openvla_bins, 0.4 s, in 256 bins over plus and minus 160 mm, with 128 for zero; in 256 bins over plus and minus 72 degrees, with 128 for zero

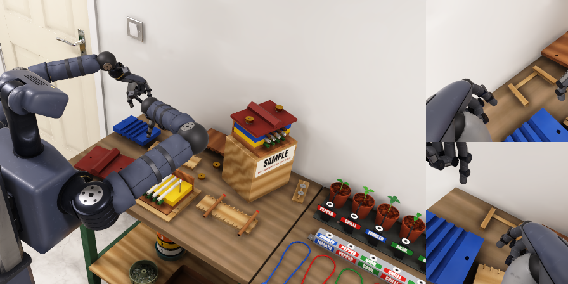R -222 -48 1790, -29 66 69, 56 -47 68, 47, tips 15 4 125, 15 89 125, 6 43 74, -9 40 66, -21 39 59. L -293 -166 1843, 10 88 46, -73 38 -57, 47, tips 15 -4 124, 15 -89 125, 7 -43 74, -10 -41 66, -22 -39 60. Base. Camera 1153, 7 -79 -61

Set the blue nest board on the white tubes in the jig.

122 135 146 128 131 131 125 128 128 128 128 128 128 128 128 128 128 128 128 128 128 128 67 152 163 127 113 114 125 128 128 128 128 128 128 128 128 128 128 128 128 128 128 128 128 128 128
